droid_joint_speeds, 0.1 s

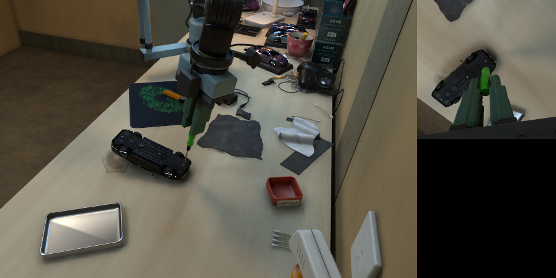R joints 26 46 99 -11 94 51, 443 -257 136, -15 -14 -98, 96 21 -17, 14. Camera 901 -485 484, -70 40 -60, 47 88 4

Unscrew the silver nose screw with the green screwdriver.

[0.00, 0.02, -0.02, 0.00, 0.00, -2.22, 0.92]
